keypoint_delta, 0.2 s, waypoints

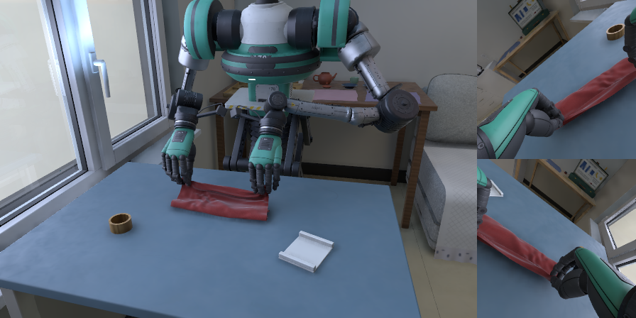R -151 420 866, 5 100 0, -30 1 -95, 0, tips 16 45 122, 21 57 125, 5 55 124, -12 52 121, -28 53 109. L 39 421 804, -2 100 2, 29 -1 96, 0, tips 14 -43 124, 22 -49 125, 3 -50 125, -12 -47 122, -27 -49 109. Base. Camera 478, -1 39 92, 100 3 0

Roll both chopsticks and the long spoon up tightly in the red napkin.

R502524506t501512495i499489496m499498499r500502500l500500500 L503514508t503480491i498512495m501506497r500499500l500500500 B499500500
